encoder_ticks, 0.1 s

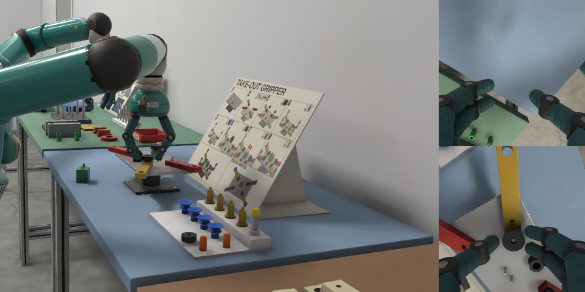R joints 127 65 -77 109 108 -92 -88, 468 -119 950, 0 1 -100, -95 31 0, 30, tips 0 -24 145, 12 23 146, -12 23 146. L joints 134 104 -81 121 -64 101 -94, 392 335 1005, 0 0 -100, -78 -63 0, 41, tips 0 30 145, 12 -29 146, -12 -29 146. Torso joints 366. Base. Camera 250 -1367 1217, 29 94 -19, 96 -29 5
3492,2782,1170,3289,3275,1006,1042,30,0,-24,145,12,23,146,-12,23,146,3572,3237,1125,3420,1316,3195,980,41,0,30,145,12,-29,146,-12,-29,146,366,0,0,2048

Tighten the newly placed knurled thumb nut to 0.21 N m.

3461,2776,1208,3289,3263,984,719,30,0,-24,145,12,24,146,-12,24,146,3570,3236,1123,3420,1315,3193,979,41,0,29,146,12,-29,146,-12,-28,147,367,0,0,2048
